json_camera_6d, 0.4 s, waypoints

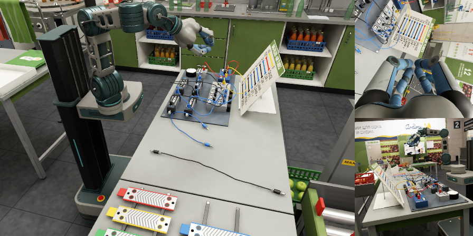R 116 -285 967, 74 20 64, 67 -23 -70, 12, tips 0 -16 157, 16 0 156, 0 16 157, -16 0 157. Base. Camera 1584, -1 -81 -59
{"arm": {"position": [0.116, -0.285, 0.967], "rotation": [-0.008, -0.952, 0.307, 0.672, -0.233, -0.703], "gripper": 0.012, "thumb": [0.000, -0.016, 0.157], "index": [0.016, 0.000, 0.156], "middle": [0.000, 0.016, 0.157], "ring": [-0.016, 0.000, 0.157]}, "base": [0.000, 0.000, 0.000]}

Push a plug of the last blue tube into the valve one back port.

{"arm": {"position": [0.111, -0.242, 0.979], "rotation": [0.241, -0.906, 0.347, 0.649, -0.115, -0.752], "gripper": 0.037, "thumb": [0.000, -0.028, 0.157], "index": [0.027, 0.000, 0.157], "middle": [0.000, 0.028, 0.158], "ring": [-0.028, 0.000, 0.158]}, "base": [0.000, 0.000, 0.000]}
